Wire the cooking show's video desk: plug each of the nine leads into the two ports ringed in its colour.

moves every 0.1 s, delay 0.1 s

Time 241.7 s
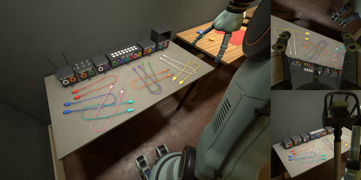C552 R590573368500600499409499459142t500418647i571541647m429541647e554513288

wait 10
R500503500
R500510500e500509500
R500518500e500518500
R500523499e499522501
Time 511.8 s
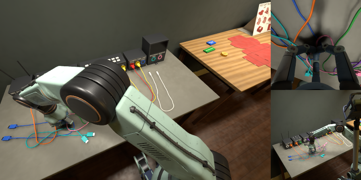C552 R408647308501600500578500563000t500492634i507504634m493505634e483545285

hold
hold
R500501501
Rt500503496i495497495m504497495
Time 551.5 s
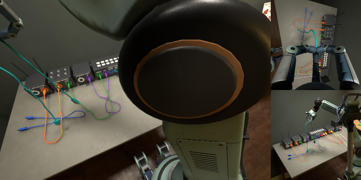C552 R419534316464592518505482598001t500492633i507505634m491505632e513518276

hold
hold
hold
hold
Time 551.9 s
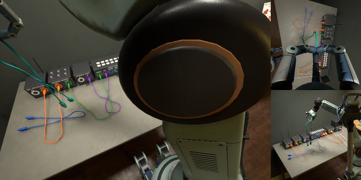C552 R419534316464592518505482598001t500492633i507505634m491505632e512518276

hold
hold
hold
hold
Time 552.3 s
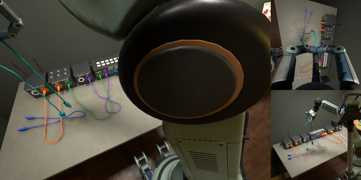C552 R419534316464592518505482598001t500492633i507505634m491505632e512518276

R502500503501499500500
R505500506502497499500
R510499511503493498500
R514499515505490497500
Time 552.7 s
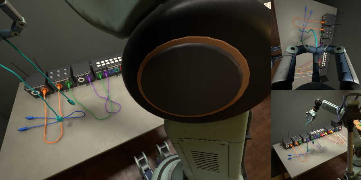C552 R420534318465592519501480598001t500492633i507505634m491505632e513518276

R518500520507488496500
R522500523508486495500
R526500527509483494500
R529500531510481493500
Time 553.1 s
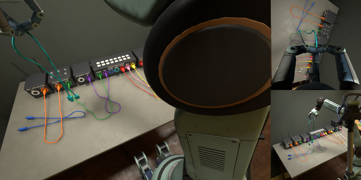C552 R429534327466592521480471594001t500492633i507505634m491505632e518516277

R532499536512479492500
R535500539512476490500
R536500538511476488500
R535501538509476487500
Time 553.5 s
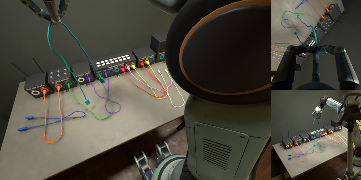C552 R444534343470592525447462575001t500492633i507505634m491505632e524515279

R532505535506477487500
R528511531504480488500
R524516526502483489500
R520517520499486490500
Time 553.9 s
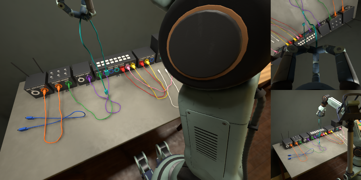C552 R457538358478595524419468550001t500492633i507505634m491505632e525517285

R521518515497489490500
R523517510495491490500
R526519503492493491500
R528523497491496491500
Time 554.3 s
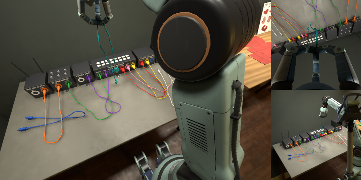C552 R468546364488598515409483537001t500492633i507505634m491505632e523520291

R529526493491498492500
R531528489491500493500
R535530486493500495500
R538531485496500497500
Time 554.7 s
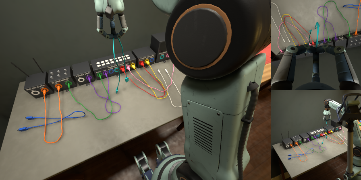C552 R481558360499600501407498536001t500492633i507505634m491505632e528518289

R542533483
R544535482
R544538482
R544542483
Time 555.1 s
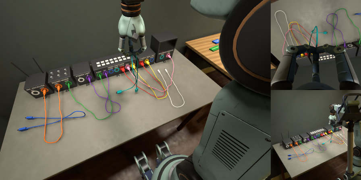C552 R500573352500600499407500536001t500492633i507505634m491505632e539511277

R542544483
R542546483
R542546483
R541547484
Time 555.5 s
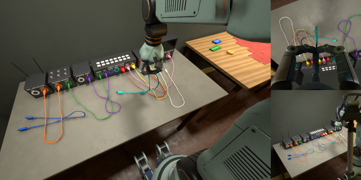C552 R519592345499600499407500536001t500492633i507505634m491505632e544508265

R539547485
R538547485
R535545486
R533544486
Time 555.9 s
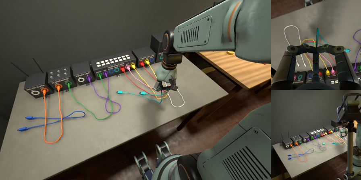C552 R536613338499600499407500536001t500492633i507505634m491505632e544507262

R532544487
R530543488
R525537490
R520532492
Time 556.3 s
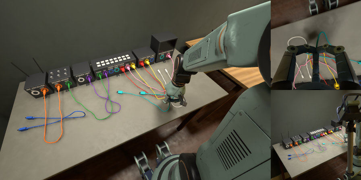C552 R550632332499600499407500536001t500492633i507505634m491505632e544508269

R516526494
R513521495
R511519495
R509517496
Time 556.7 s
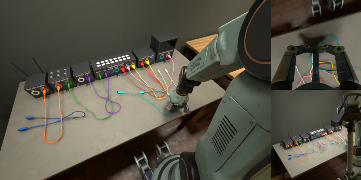C552 R557643329499600499407500536001t500492633i507505634m491505632e545510278

R506510498
hold
hold
hold
R500501500
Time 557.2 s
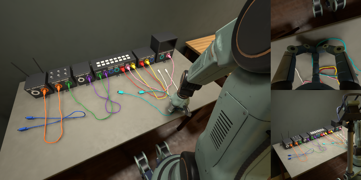C552 R559647328500600499407500536001t500492633i507505634m491505632e546512282

Rt500502497i495496495m503498497
R500500500t500494498i503501497m497502499
R500496500t500489499i509504498m493504500
R500489500t500489500i510505499m492505501
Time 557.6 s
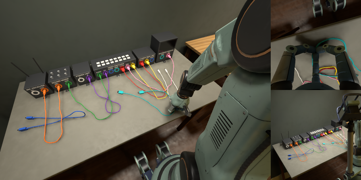C552 R559647328500600499407500536004t500490632i507505632m491505631e546512282

R500482500t500493501
R498475501500499500500i504502501
R496471504500498501500
R488476511501495503500
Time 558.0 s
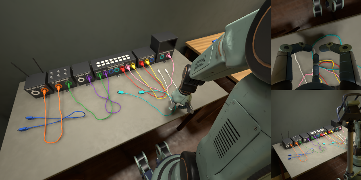C552 R558638329500600499406500535022t500481633i516510632m483510633e545510275

R479484518501491505500
R469489527501486507500
R463490533502483508500
R459490537502482509500
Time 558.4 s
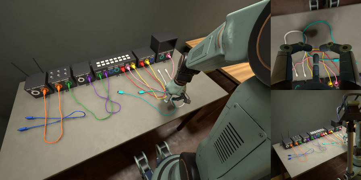C552 R547631338492600500402492520023t500480633i517510633m483510633e544509273

R457491538501481510500
R457496538500483509500
R460503535500486508500
R464514531500491506500
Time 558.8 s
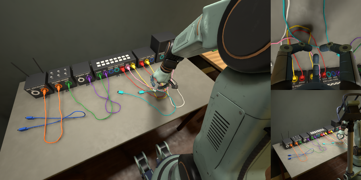C552 R529628354480598497402479494023t500480633i517510633m483510633e543513284

R470521526500496503500
R479520518
R488514511501500501500
R494507505
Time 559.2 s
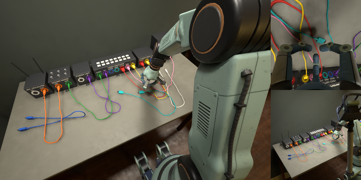C552 R517636364476597495404476488023t500480633i517510633m483510633e540520298

hold
hold
hold
Rt500513506
Rt500517501
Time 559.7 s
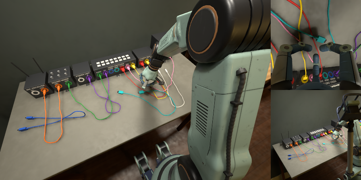C552 R516637365476597496404475488023t500480633i517510633m483510633e539521300

Rt500523491
Rt500526481
Rt500524479
Rt500521479
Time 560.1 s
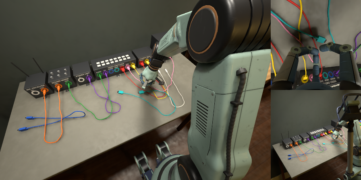C552 R516637365476597496404475488013t500505627i517510633m483510633e539521300

Rt500515482
hold
hold
Rt500479519i502501500m498501500
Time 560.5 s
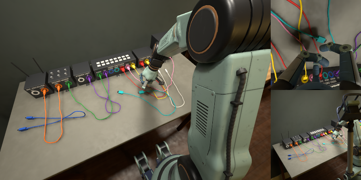C552 R516637365476597496404475488027t500527604i517510633m483510633e539521300

Rt500449530i504502500m496502500
hold
Rt500467514
Rt500488503
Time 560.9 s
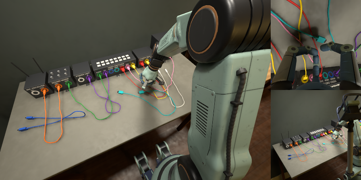C552 R516637365476597496404475488022t500488630i519511633m480511633e539521300

Rt500497500
Rt500499499
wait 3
Rt500515504
Rt500517503
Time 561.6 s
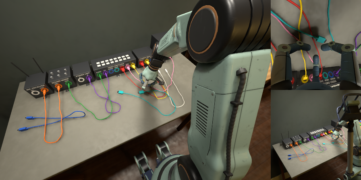C552 R516637365476597496404475488031t500476633i520512633m479512633e539521300

Rt500523494
Rt500526483
Rt500525481
Rt500522479
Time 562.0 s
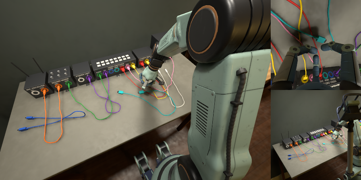C552 R516637365476597496404475488016t500501629i520512633m479512633e539521300

Rt500519479
Rt500512485
hold
Rt500502498
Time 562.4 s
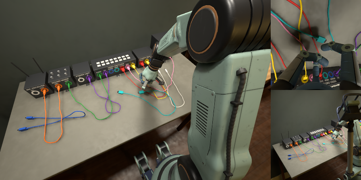C552 R516637365476597496404475488033t500526604i520512633m479512633e539521300

hold
hold
R498505497500499500500
R496510494500498500500
R493517490500497500500
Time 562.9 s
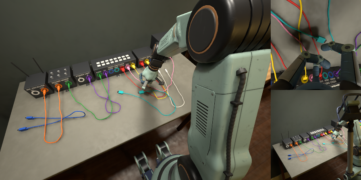C552 R516637364476597496404475487034t500528602i520512633m479512633e539521300

R492523489501497500500
R495523492501498500500
R499518496500499500500
R504511500
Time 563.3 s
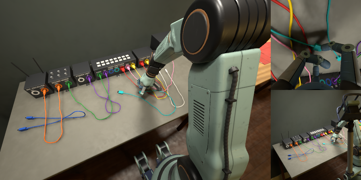C552 R513646360476597496404476484034t500528602i521512633m479512633e537523302

R509505502
R511502502
R510501501
R506500501
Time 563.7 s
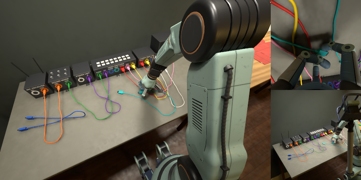C552 R516649361476597495405475483034t500528602i521512633m479512633e538524304

hold
hold
hold
Ri491495503m509494503
Ri488493498m512493499
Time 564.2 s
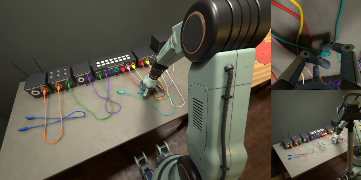C552 R518649361476597495405475483035t500528602i521512633m479512633e539524305

Ri487493497m513492497
Ri486492492m514491492
Ri487492492m514491490
Ri486493491m514492489
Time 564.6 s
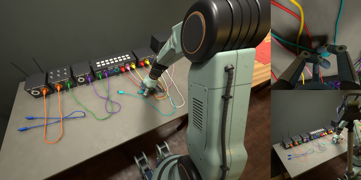C552 R518649361476597495404475483016t500528602i509504631m491505632e539524305

Ri486495491m515495489
Rt500500499i486498492
Rm514499490
hold
Rt500500501
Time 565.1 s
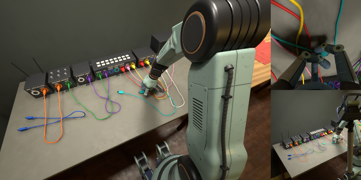C552 R518649361476597495404475483013t500528601i507499630m491500630e539524305

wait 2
R500496500
R501489500
R501477500
R500466500
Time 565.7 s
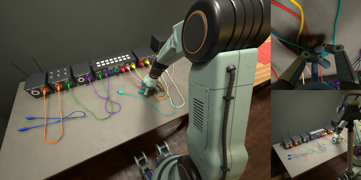C552 R518647361476597495404475483013t500528602i507499630m491500630e539523303

R502459503500502500500
R506458507500505500500
R514469516500511500500
R522481525500517500500
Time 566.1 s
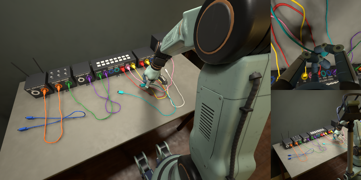C552 R519630363476597497404476487013t500528602i507499630m491500630e541517294

R529492533500522501500
R533498538501526501500
R535500540502528501500
R535500540502528500500
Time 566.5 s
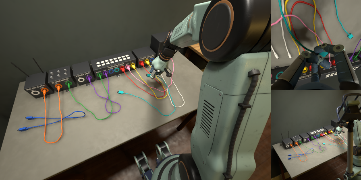C552 R531625376475597505405475518013t500528602i507499630m491500630e544519298

R535501541502529500500
R535501542502529500500
R535500542502529500500
R535500541502529500500
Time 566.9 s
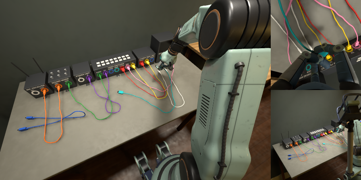C552 R547626395479596517421474556013t500528602i507499630m491500630e549525307

R533500539502527499500
R529502536502524499500
R520509533502519499500
R512517531501514499500
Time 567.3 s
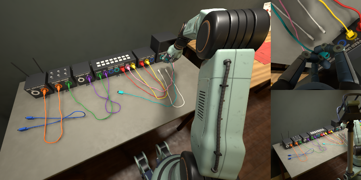C552 R561626412489596525449473582013t500528602i507499630m491500630e553533316

R501525526501508500500
R494528521
R493521516
R495512512
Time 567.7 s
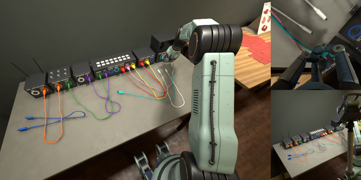C552 R563636424492596527461472588013t500528602i507499630m491500630e555544326

R497505506
hold
hold
R497499503499500502500
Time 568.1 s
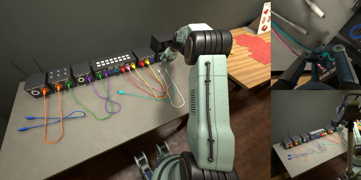C552 R562639427493596527461472588013t500528602i507499630m491500630e554548329

R495498505499500504500
R495497506499500504500
R495497506498500504500
R498501506
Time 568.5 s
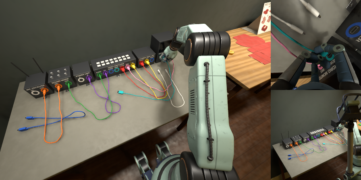C552 R560638429489596526462472588013t500528602i507499630m491500630e555550330

R501503506
R501503505500500501500
R501503505
R499501505
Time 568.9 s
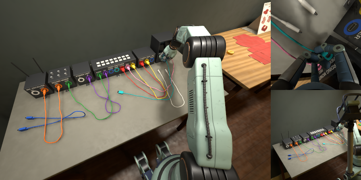C552 R560639431486596524463472589013t500528602i507499630m491499630e556554333

R497499505501500500500
R495500506505500502500
R495500508509500504500
R495500510507500503500
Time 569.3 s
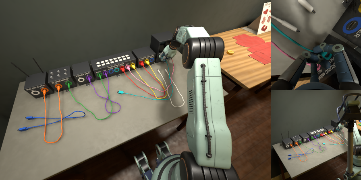C552 R559639433485595527463469588015t500528602i507496629m491496629e556554333

R495500512504500501500
R494501513
R494500512
R496500506501500500500
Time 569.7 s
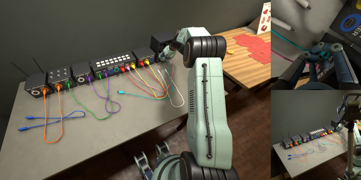C552 R558639436482593533464462586019t500528602i507490626m491491626e556554333

R499500499t500500499
R502500495
R503500494m515505492
R502500496
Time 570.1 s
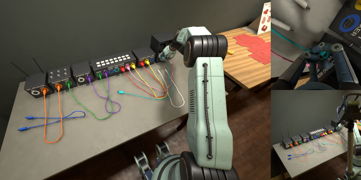C552 R558639434482592534465461585016t500528602i507494628m491495628e556552332

R501500498
R500500499
hold
Rt500489514i504506503m500506503
R500500500t500463529i513512503m491512503
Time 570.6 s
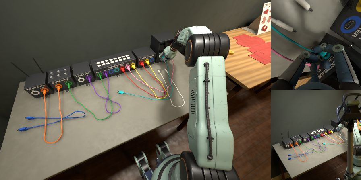C552 R559639433482592534464462585013t500528601i507498630m491499630e556551331

R500500501t500458528i515514503m490514503
R499500502i513514502m489513502
Rt500476508i508512501m492512502
R499501500t500480507i500502501m497508502
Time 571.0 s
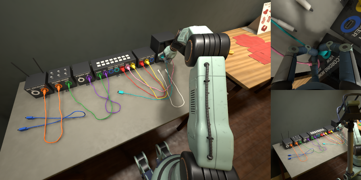C552 R559639433482592534465462585015t500493627i519510633m482507632e556551331

R502499495t500480507i496497500m502499500
R504493490t500483508i495495500m504495500
R505485488t500488505m504495499
R504476484500499500500t500495503
